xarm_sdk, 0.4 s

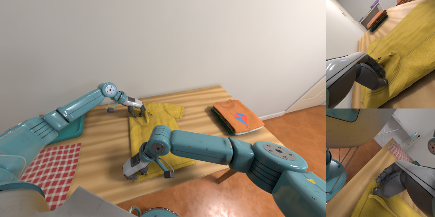R 259 164 19, 3 -3 -100, -58 82 -4, 13, tips 15 33 124, 21 61 125, 4 61 125. L 530 316 18, 0 -1 -100, -60 80 -1, 13, tips 15 -33 124, 21 -61 125, 4 -61 125. Base. Head 20 46. Camera 166 27 527, 66 24 -72, 34 -94 0
right.set_servo_cartesian([258.5, 163.5, 18.5, -177.5, 0.1, -144.8])
right.set_gripper_position(116)
right.move_thumb(15.1, 32.9, 124.2)
right.move_index(21.1, 61.0, 125.3)
right.move_middle(4.1, 60.9, 125.1)
left.set_servo_cartesian([530.3, 316.3, 17.8, -179.6, -0.1, -142.9])
left.set_gripper_position(113)
left.move_thumb(14.9, -32.9, 123.8)
left.move_index(21.0, -60.7, 125.3)
left.move_middle(4.2, -60.6, 125.3)
base.move(0.0, 0.0, 0.0)
head.move(20.1, 45.8)

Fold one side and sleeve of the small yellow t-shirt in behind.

right.set_servo_cartesian([261.2, 159.3, 18.2, -177.0, -0.1, -144.8])
right.set_gripper_position(546)
right.move_thumb(15.0, 6.5, 123.2)
right.move_index(21.1, 84.4, 124.2)
right.move_middle(4.5, 86.3, 124.4)
left.set_servo_cartesian([532.9, 312.0, 16.6, -179.2, -0.2, -142.9])
left.set_gripper_position(619)
left.move_thumb(15.6, -0.5, 122.9)
left.move_index(21.0, -92.7, 123.5)
left.move_middle(4.2, -93.3, 123.5)
base.move(-0.1, 0.0, 0.0)
